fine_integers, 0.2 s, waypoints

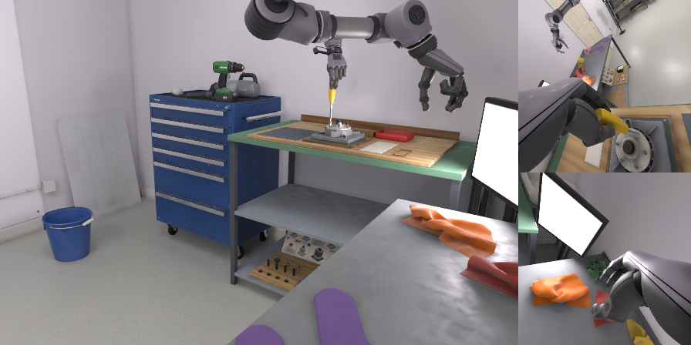R 380 -400 1120, 0 0 -100, 98 -18 0, 41, tips 15 19 124, 23 75 126, 5 75 125, -11 40 66, -27 38 59. L 381 411 1100, 5 0 -100, 19 98 1, 20, tips 15 -28 124, 22 -64 125, 5 -62 125, -12 -43 56, -28 -40 50. Base. Camera -207 -1330 1243, 15 95 -29, 99 -15 1
38010,-39993,111976,-24080,-20167,43,4143,1486,1853,12447,2300,7493,12567,500,7498,12536,-1131,4013,6599,-2702,3751,5945,38137,41070,110034,2890,30733,29,2005,1458,-2796,12428,2194,-6355,12505,500,-6248,12486,-1177,-4275,5569,-2774,-4011,5049,0,0,0

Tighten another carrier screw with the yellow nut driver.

38012,-39986,111972,-24086,-20139,25,4170,1447,1841,12478,2325,7507,12570,500,7566,12539,-1137,4012,6609,-2732,3743,5911,38135,41099,110053,2882,30737,35,553,2100,-6496,10828,1990,-4114,11611,500,-4848,11886,-1166,-4279,5563,-2753,-4018,5044,2,5,3
